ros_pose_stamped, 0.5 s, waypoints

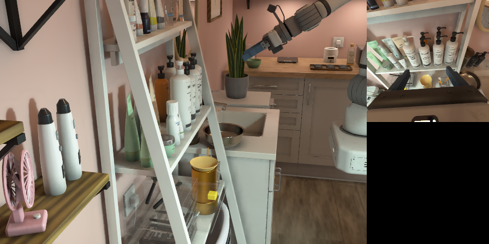R 494 211 581, 84 5 -53, 4 -100 -4, 94. Camera 365 1545 813, 24 -91 -33, -97 -25 -2
pose: {position: {x: 0.4936, y: 0.2109, z: 0.5814}, orientation: {x: -0.876, y: -0.007, z: -0.482, w: 0.026}}
gripper: {position: 0.0942}

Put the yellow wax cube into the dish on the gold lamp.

pose: {position: {x: 0.4924, y: 0.2897, z: 0.4891}, orientation: {x: -0.911, y: -0.034, z: -0.411, w: 0.023}}
gripper: {position: 0.0792}
